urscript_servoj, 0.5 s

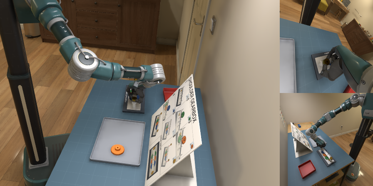R joints 29 52 -39 71 94 -90 -113, 434 -329 63, 0 0 -100, -42 91 0, 11, tips 19 29 106, 18 65 108, 6 45 63, -10 42 56, -22 42 50. Torso joints 826. Base. Camera 85 -1275 801, 30 77 -57, 94 -32 7
servoj([0.5076, 0.9139, -0.6772, 1.2320, 1.6483, -1.5747, -1.9739])
rq_move(226)
set_thumb([0.019, 0.029, 0.106])
set_index([0.018, 0.065, 0.108])
set_middle([0.006, 0.045, 0.063])
set_ring([-0.010, 0.042, 0.056])
set_little([-0.022, 0.042, 0.050])
set_torso([0.826])
set_base([0.000, 0.000, 0.0000])

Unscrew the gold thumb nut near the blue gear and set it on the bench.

servoj([0.1729, 1.0873, -0.4998, 1.5003, 1.7408, -1.0027, -1.3112])
rq_move(207)
set_thumb([0.018, 0.024, 0.106])
set_index([0.017, 0.070, 0.108])
set_middle([0.006, 0.044, 0.066])
set_ring([-0.010, 0.042, 0.058])
set_little([-0.021, 0.041, 0.052])
set_torso([0.825])
set_base([0.000, 0.000, -0.0001])
